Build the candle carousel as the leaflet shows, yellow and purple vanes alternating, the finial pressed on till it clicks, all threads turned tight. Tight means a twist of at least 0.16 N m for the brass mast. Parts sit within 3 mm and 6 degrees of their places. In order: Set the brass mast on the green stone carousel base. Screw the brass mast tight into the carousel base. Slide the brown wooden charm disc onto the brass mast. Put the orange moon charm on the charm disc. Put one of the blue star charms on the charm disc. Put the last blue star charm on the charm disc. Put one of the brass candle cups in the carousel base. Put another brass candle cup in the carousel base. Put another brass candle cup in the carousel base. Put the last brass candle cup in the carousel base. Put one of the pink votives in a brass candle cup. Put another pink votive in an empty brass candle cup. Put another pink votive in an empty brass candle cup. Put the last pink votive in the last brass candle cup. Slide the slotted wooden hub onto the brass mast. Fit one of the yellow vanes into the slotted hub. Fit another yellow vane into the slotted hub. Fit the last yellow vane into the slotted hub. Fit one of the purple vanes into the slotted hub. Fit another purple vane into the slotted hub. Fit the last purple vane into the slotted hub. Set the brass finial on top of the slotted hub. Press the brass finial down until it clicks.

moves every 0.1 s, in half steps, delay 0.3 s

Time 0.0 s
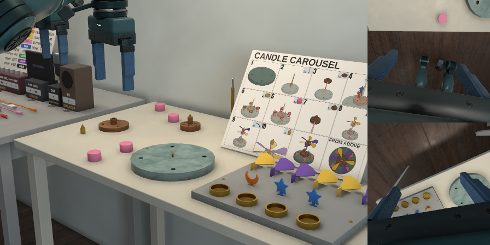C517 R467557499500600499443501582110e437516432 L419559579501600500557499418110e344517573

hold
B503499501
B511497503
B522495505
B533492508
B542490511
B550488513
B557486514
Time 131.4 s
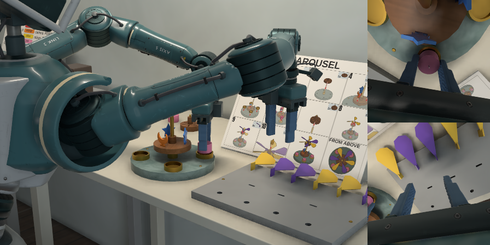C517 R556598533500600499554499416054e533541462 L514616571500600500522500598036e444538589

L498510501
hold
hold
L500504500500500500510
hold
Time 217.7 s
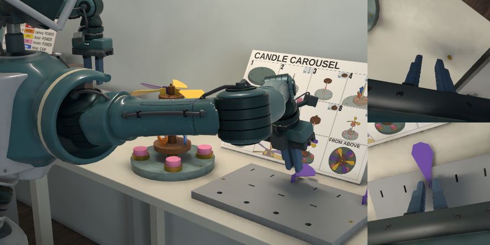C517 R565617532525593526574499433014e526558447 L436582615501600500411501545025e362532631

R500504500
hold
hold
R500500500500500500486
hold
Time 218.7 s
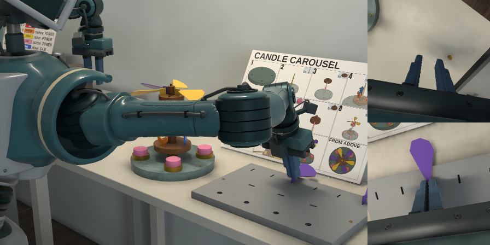C517 R564620532525593527574500433003e526559447 L436582615501600500411501545025e362532631

R500478500
R499456503e497482499
R492434513498506501500
R481428530497510502500
R467426554498514504500
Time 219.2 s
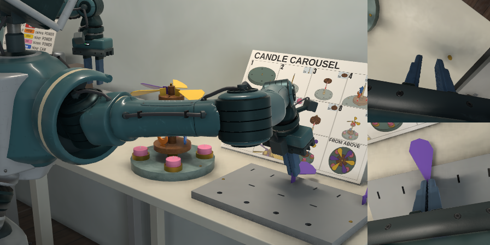C517 R565617532525593527574500433002e526558447 L436582615501600500411501545025e362532631

R450426573496518505500
R436428580496518505500e509440581
R427434581496518505500
R418440575498518504500
R413442571498518504500
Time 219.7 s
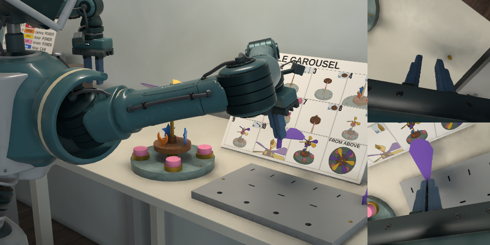C517 R556598545525594521565500424002e528549457 L436582615501600500411501545025e362532631

R406446564496518505500
R400448559497518507500e475446577
R395452552497518507500e468446570
R392454544499518506500
R390462534497520507500
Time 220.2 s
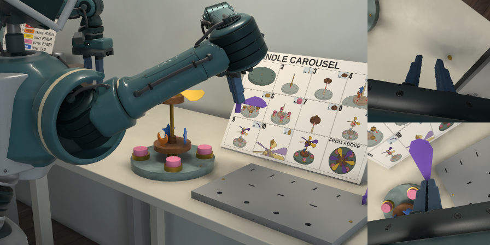C517 R532582563525596514551499414002e526534479 L436582615501600500411501545025e362532631

R393470524497520507500
R418486515498516504500
R446498505498514504500
R474504501
R491502501
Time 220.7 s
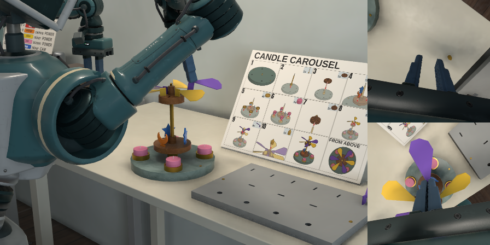C517 R504572573522597508535499406002e517521496 L436582615501600500411501545025e362532631

R500500500501500502500
hold
hold
R503504501500502500500
R504510502500506500500
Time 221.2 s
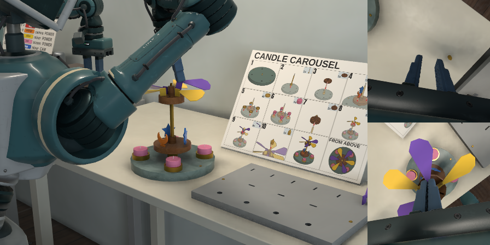C517 R499572573520598506530500405002e514519500 L436582615501600500411501545025e362532631

R504510502
R503508501
R503506501501500494500
R503504501502500492500
R497502499503500486500
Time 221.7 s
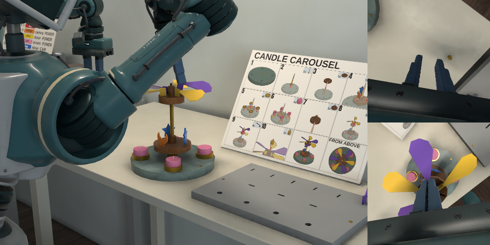C517 R500574573520598506528500404002e514520500 L436582615501600500411501545025e362532631

R497504499505500482500
R497506499505500482500
R497508499504500488500
R498510501503500491500
R498510501503500491500
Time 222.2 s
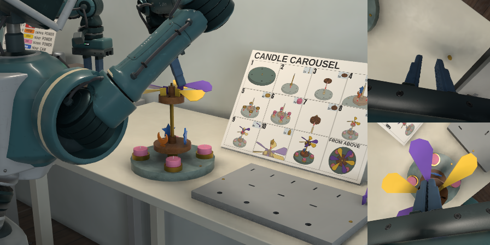C517 R499575573531595508528499404002e513518500 L436582615501600500411501545025e362532631

R498510501502500492500
R498506501501500494500
hold
R500502500
hold
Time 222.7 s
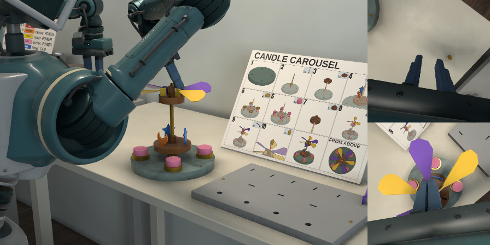C517 R499577573539591510527499404002e511517501 L436582615501600500411501545025e362532631

R500502500500500500510
R500502500500500500507
hold
hold
hold
hold
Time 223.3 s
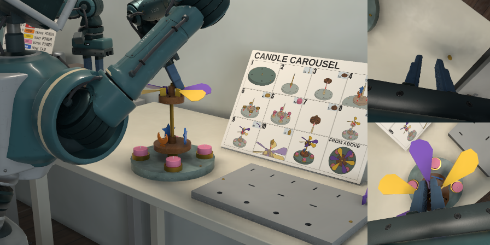C517 R499577573540591511528499404008e511516501 L436582615501600500411501545025e362532631

R500480500
R503460498e489484488
R515456487500494500500
R534466475500490500500
R562484456499486503500
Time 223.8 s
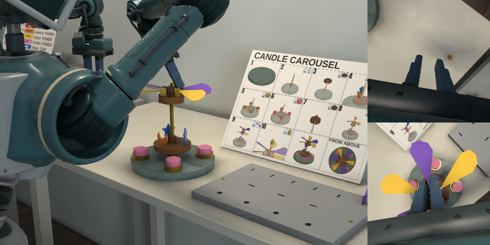C517 R499573573540591511528499404008e510515500 L436582615501600500411501545025e362532631

R585502440499484503500
R599518428498484501500
R600526427500486500506e536552400
R600530427500486500500e526556403
R599532428498488501500e520560409
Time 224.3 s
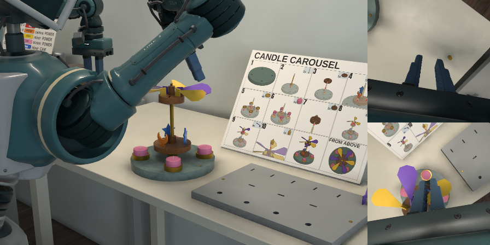C517 R514570563537592515538500408008e517519486 L436582615501600500411501545025e362532631

R599536428498488501500e513564416
R600538430500488500500e507564421
R597542429500486500500e500562430
R597544429497486499500e496558437
R597544429497488499500e493552447
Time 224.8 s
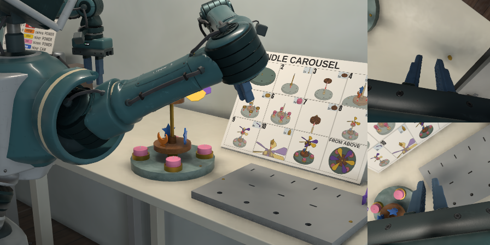C517 R541579543534592519550500413014e524535460 L436582615501600500411501545025e362532631

R595546430500488500500e491548455
R595546430500488500500e491540465
R593552430498486501500e492532474
R592554433500486500500
R589556435500486500500
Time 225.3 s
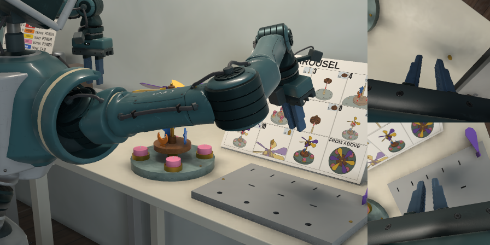C517 R567591524530593523560500420014e523550444 L436582615501600500411501545025e362532631

R584560438499486498500
R575562447499486498500
R555554463500488500500
R533542480500492500500
R513524494499496498500
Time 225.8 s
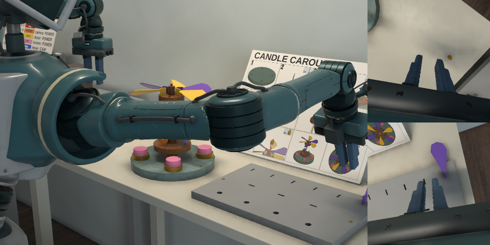C517 R591607507526593525570500429014e522557440 L436582615501600500411501545025e362532631

hold
hold
hold
R500512500
R500524500
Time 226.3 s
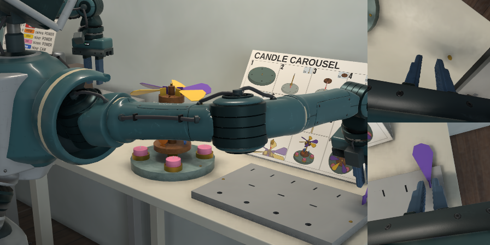C517 R597614502525593526574499432014e524559442 L436582615501600500411501545025e362532631

R500526500
R498520501
R500512500
R500508500
hold
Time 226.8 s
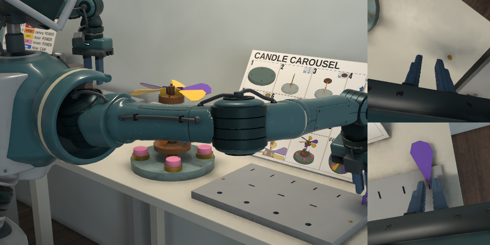C517 R597619502525593526574499432014e524560442 L436582615501600500411501545025e362532631

hold
R500500500500500500486
hold
hold
hold
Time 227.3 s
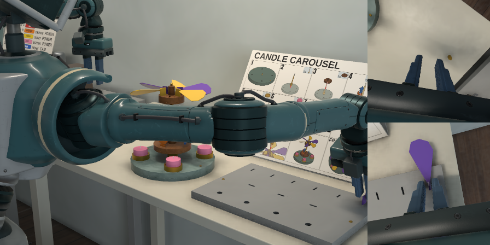C517 R597620503525593526574499432013e524561442 L436582615501600500411501545025e362532631

hold
hold
R500476500
R497454502500496500500
R485444510500472500500
R469446521498444501500e501484504
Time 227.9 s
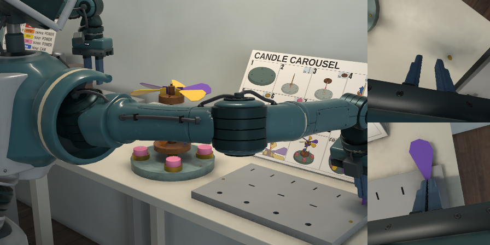C517 R597620503525593526574499432002e524561442 L436582615501600500411501545025e362532631

R448444533497428502500e503482508
R430440543497422502500e500480507
R420438550496420501500
R413434554496420501500
R407434556496420501500
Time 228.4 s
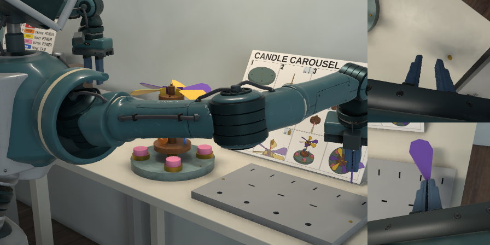C517 R588605508512594532595499469002e524557442 L436582615501600500411501545025e362532631

R405436555497420499500
R402436555497420499500
R400436556496420501500
R401438557496418501500e509458552
R401442557497418499500e506452559
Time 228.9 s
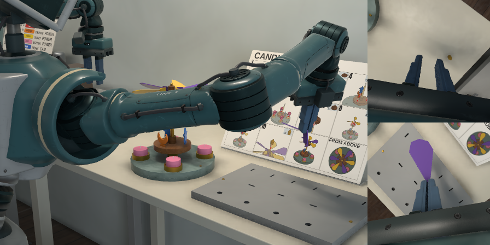C517 R564587522488595529591499541002e525552447 L436582615501600500411501545025e362532631

R403444556499420498500
R403446556498420497500
R405450555498420497500
R406456554499422498500
R409460555501422497500e491464579
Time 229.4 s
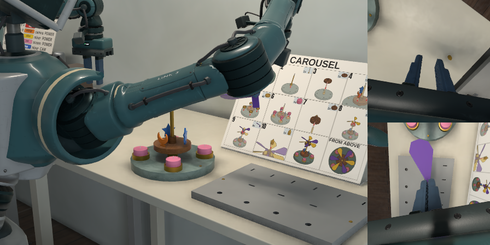C517 R538571537474596511538500593002e527541461 L436582615501600500411501545025e362532631

R411466553501420497500e479454580
R414472551501420497500e467448576
R418482551502422499500e462450572
R423494550503422498500e464462568
R428510547503422498500e466472564
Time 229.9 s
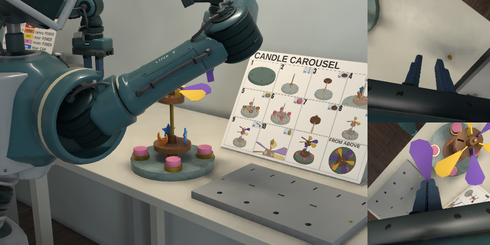C517 R513560551477597490464501593002e525530482 L436582615501600500411501545025e362532631

R440532540503422498500e478492556
R454550531502428499500e492510549
R473556521503446501500e503520532
R486552512503464501500
R497532502
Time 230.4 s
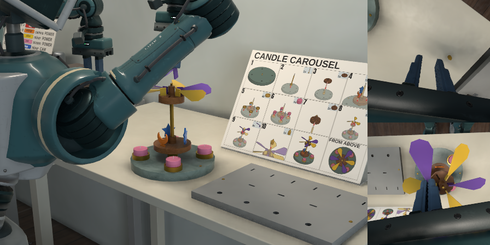C517 R494563563491597480411501545002e515521500 L436582615501600500411501545025e362532631

R500510500500496500500
hold
R500500500500500500500
hold
R501504497500494500500
R502508496500490500500
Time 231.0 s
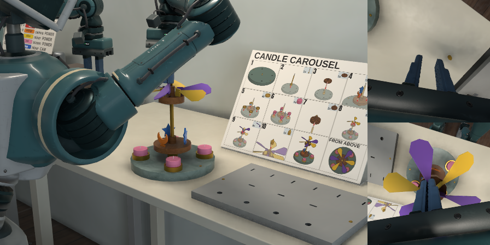C517 R491572565495598479403500524002e516525505 L436582615501600500411501545025e362532631

R501510497
R499508498
R501506497497500499500
R501504497491500501500
R500504500485500503500
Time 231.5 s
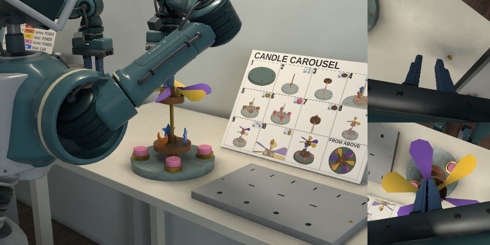C517 R491573564496598479402500520002e517526505 L436582615501600500411501545025e362532631

R501504504483500504500
R501504504483500504500
R501506504487500502500
R499510503489500502500
R499510503491500501500
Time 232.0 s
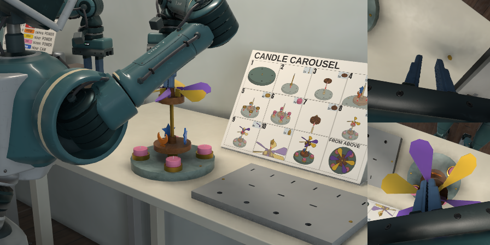C517 R492574565494595468402500520002e516527509 L436582615501600500411501545025e362532631

R499510503493500500500
R499506503496500501500
hold
R500502500
hold
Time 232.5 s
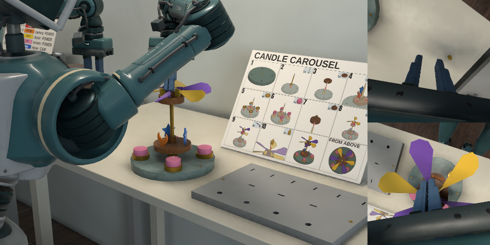C517 R491577565493591460402501520002e515529515 L436582615501600500411501545025e362532631

R500502500500500500510
R500502500500500500507
hold
hold
hold
hold
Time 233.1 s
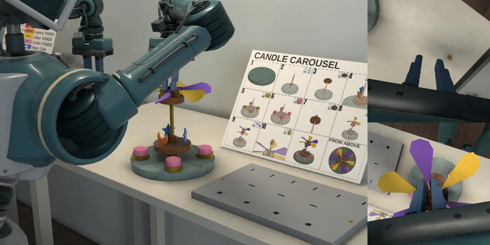C517 R491577565492591460402501520012e515530515 L436582615501600500411501545025e362532631

R500480500e492486498 L494514509
R502462499502502499500 L486532522
R509462492509512496500 L473554538
R524474479518524495500 L466570550500500500507
R550488456526534492500 L462582557
R574500438531542489540e542500370 L458586560500502500500
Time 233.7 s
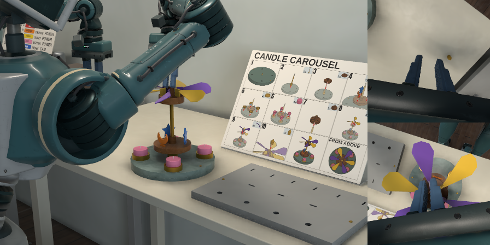C517 R492573565493591460402501520008e513527514 L435585618501600500411501545025e360534631

R586508427530542487540e535510360 L458584560
R588512423526536485540e526522364 L462578555
R589516420522530485540e518532377 L472560544e474540498
R589518420515526487500e510540387 L480540528
R587522419509518492500e505546405 L490518514
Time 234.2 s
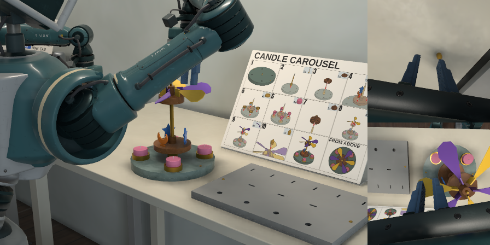C517 R506571553492599486413500550020e522527487 L425606633501600499411501546032e349550633

R586524417504508495500e500548418 L496506505501500502500
R581526421e496544430 L501500502
R573530429
R553528447
R532526466
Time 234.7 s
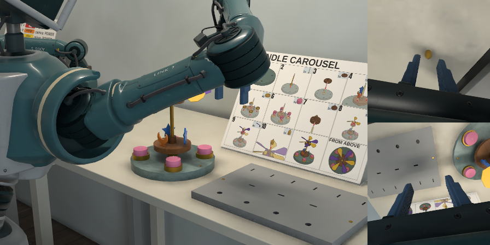C517 R530576531500600500425500566060e525538458 L420616639501600500411501546032e345556633

R516516484
hold
hold
hold
hold
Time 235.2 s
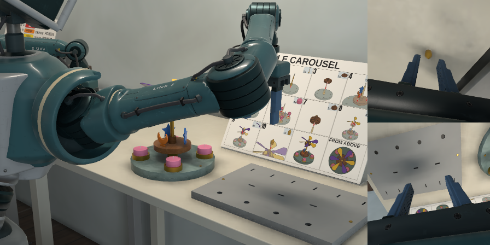C517 R543583519500600500425500566060e524546448 L420616639500600500411500546032e345555633

L500512500
L500526500e499516503
L501536502
L501540502
L501532502
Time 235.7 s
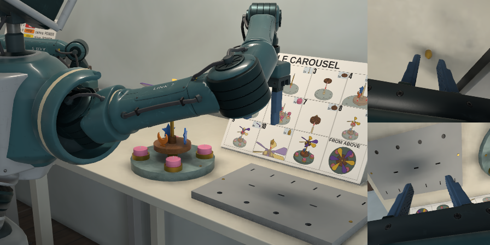C517 R543583519500600500425501566060e524546448 L420617639500600500411500546032e345556633

L500524500
L500514500
L500508500
hold
hold
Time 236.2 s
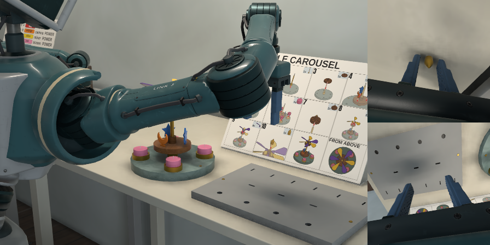C517 R543583519500600500425501566060e524546449 L420625640500600500411501546032e346559634

L500500500500500500468
hold
hold
hold
hold
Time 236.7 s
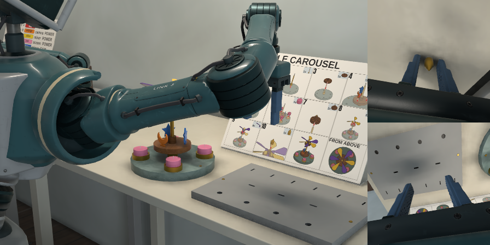C517 R543583519500600500425501566060e524546449 L420627640500600500411500546027e346559634

hold
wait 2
L504478499
L509452496
L531426486
L556412476
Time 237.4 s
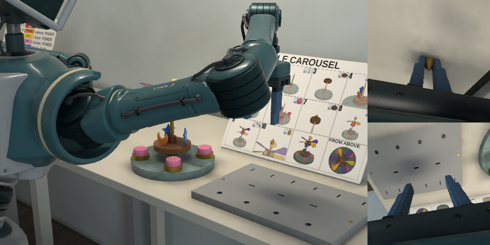C517 R543583519500600500425501566060e524546449 L420626640500600499411500546015e346559634

L577410464e572442514
L588416455e588434508
L592424447e593436502
L595430440e598442494
L595436433e598446487
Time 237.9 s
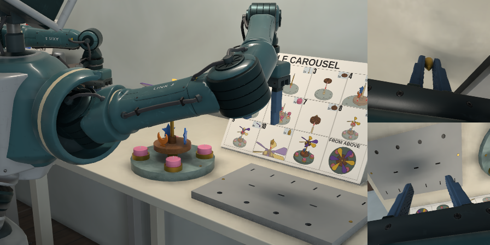C517 R543583519500600500425501566060e524546449 L434605634500600500411500546015e356550636

L591440428501498497500
L590442422
L587446419
L584450414
L581452409e591464445
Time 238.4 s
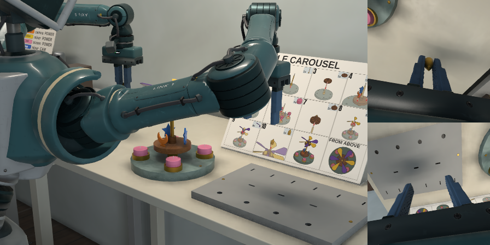C517 R543583519500600500425501566060e524546449 L459587616500600500411500545015e383534634

L577454404e587466436
L572458400e582472432
L566466397e577478428
L558472400499498498500
L541486419
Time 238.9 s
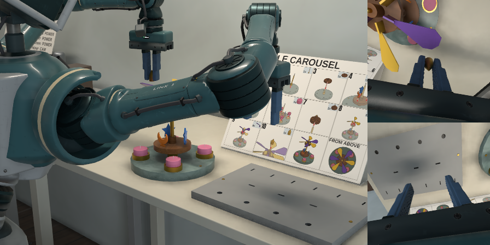C517 R543583519500600500425501566060e524546449 L481574591500600500411500545015e408524621

L525498444
L511502473
hold
L500502500
hold
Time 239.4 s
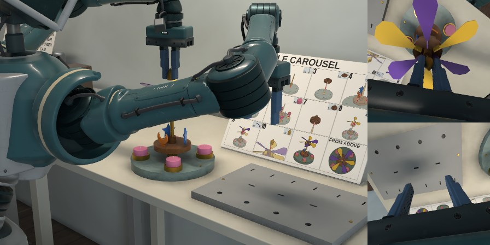C517 R543583519500600500425501566060e524546449 L493570570500600500410500544015e425521604

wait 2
L498502501
L500506500
L500510500
L500512500
L500512500
L500512500
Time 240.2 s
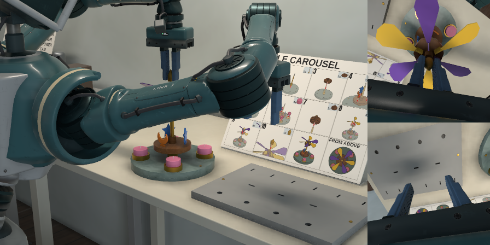C517 R543583519500600500425501566060e524546449 L493570570501600499410501544015e425521604

L500508500
L500504500
hold
hold
L500506500
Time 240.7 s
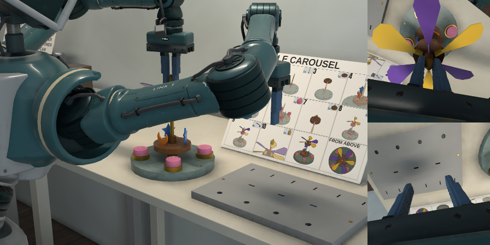C517 R543583519500600500425501566060e524546449 L493573570501600500410501544015e425522605

L500510500
L500514500
L500520500
L500524500
L500524500
L501500502
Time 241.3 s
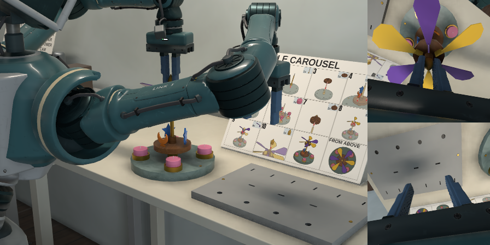C517 R543583519501600500425501566060e524546449 L493573570501600500410501544016e425522605

hold
hold
hold
hold
hold
